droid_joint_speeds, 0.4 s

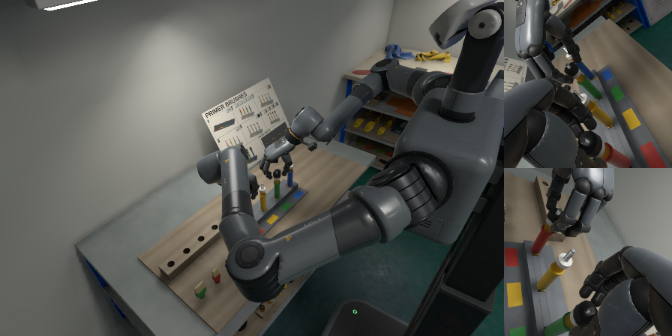R joints 63 59 -80 126 41 -53 54, 498 -13 157, 0 -1 -100, 76 65 -1, 34, tips 16 21 123, 26 71 124, 6 72 124, -13 41 67. L joints 45 65 -48 110 102 -64 -46, 514 145 154, -1 0 -100, 0 100 0, 34, tips 17 -21 123, 26 -72 124, 6 -72 125, -13 -40 67. Torso joints 751. Camera 38 711 875, 48 -61 -63, -81 -58 -6

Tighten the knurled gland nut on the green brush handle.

[0.52, 0.01, -0.18, -0.36, 1.99, 0.49, -2.58, 0.65, 0.000, 0.000, 0.000, 0.000, 0.000, 0.000, 0.000, 0.000, 0.000, 0.000, 0.000, 0.000, -0.33, 0.24, -0.03, 0.56, -1.28, 0.54, 2.03, 0.64, 0.000, 0.000, 0.000, 0.000, 0.000, 0.000, 0.000, 0.000, 0.000, 0.000, 0.000, 0.000, -0.005]
